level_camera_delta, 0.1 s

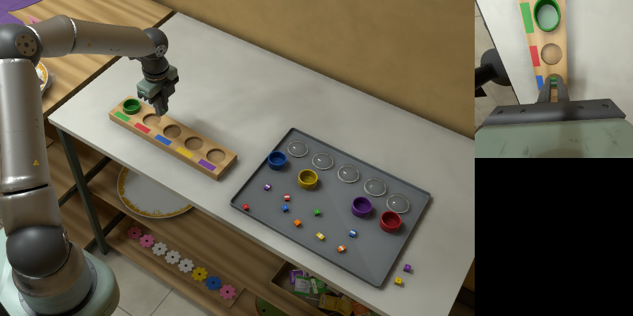R -197 1086 1068, 1 100 0, 59 0 81, 11. Base. Camera 1181, 1 77 64, 100 -1 0

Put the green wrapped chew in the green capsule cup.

R458504529500500500496 B500500500
